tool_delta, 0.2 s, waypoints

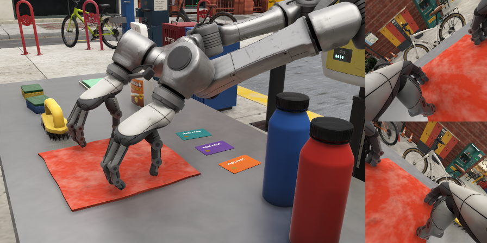R -202 343 809, -2 100 -1, -86 -2 -52, 67, tips 12 9 134, 25 92 135, 6 93 135, -11 94 131. L -92 343 628, -1 100 -1, 85 1 52, 61, tips 12 -12 134, 24 -89 135, 6 -89 135, -11 -90 131. Camera 374, 0 35 94, 100 0 0

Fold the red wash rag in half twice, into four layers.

R499499512500500500496t501502500i500497500m500499500r500496500 L499500512500500500501t500500500i500500500m500500500r500499500
